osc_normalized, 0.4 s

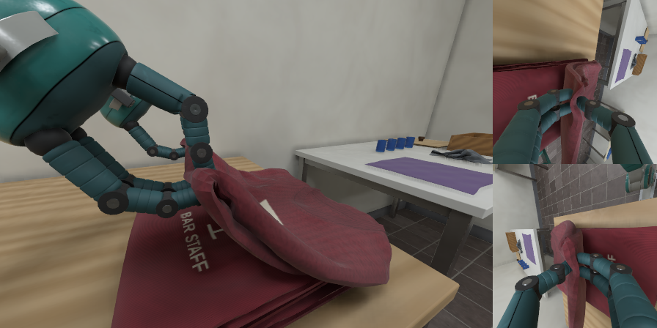R 341 -64 180, -6 -71 -71, 3 71 -71, 3, tips 0 -10 143, 12 10 145, -12 10 145. L 534 -82 174, -7 -71 -70, 0 -70 72, 3, tips 0 10 143, 12 -10 145, -12 -9 144. Base. Head -26 17. Camera 190 -41 239, 86 -42 -30, -43 -90 0

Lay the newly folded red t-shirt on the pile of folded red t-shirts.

[0.003, 0.201, -0.185, 0.001, -0.016, -0.003, 1.00, 0.000, 0.000, 0.000, 0.000, 0.000, 0.000, 0.000, 0.000, 0.000, 0.009, 0.190, -0.182, 0.006, -0.020, 0.000, 1.00, 0.000, 0.000, 0.000, 0.000, 0.000, 0.000, 0.000, 0.000, 0.000, 0.000, 0.000, 0.000, 0.000, 0.000]
